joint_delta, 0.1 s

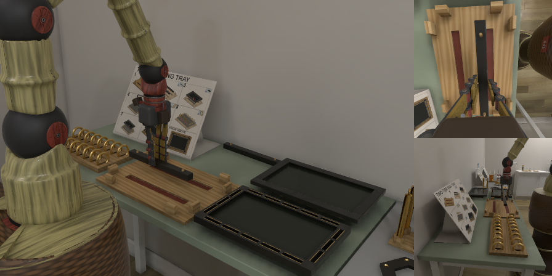R joints -16 1 38 110 0 31 102, 448 114 83, 1 0 -100, -100 -6 -1, 23. Torso joints 245. Base. Camera -325 -820 635, 68 63 -37, 69 -73 2

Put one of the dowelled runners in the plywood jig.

R498500500499497501505487 B500487500
